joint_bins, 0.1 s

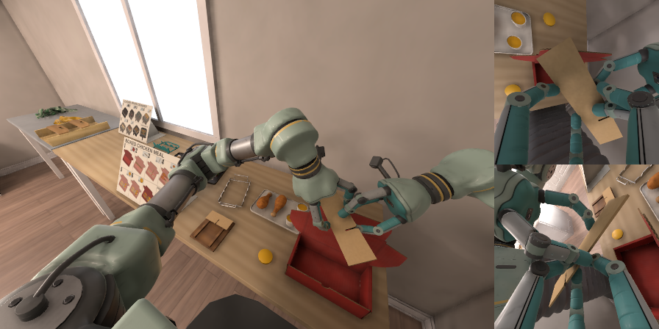R joints 82 35 -72 92 -72 93 -93, 439 -27 338, -43 73 -53, 27 -45 -85, 11, tips 0 -11 147, 13 8 147, -13 8 147. L joints 79 26 -55 124 -138 115 -7, 447 11 329, 27 -46 -85, 43 -73 53, 62, tips 0 43 146, 32 -19 146, -31 -19 146. Torso joints 461. Base. Head 30 35. Camera 104 44 664, 71 41 -58, 50 -87 0

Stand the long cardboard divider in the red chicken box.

128 128 128 128 128 128 128 2 128 128 128 127 127 128 129 127 128 128 128 128 128 128 128 128 83 128 128 128 128 128 128 128 128 128 128 128 128 128 128 128
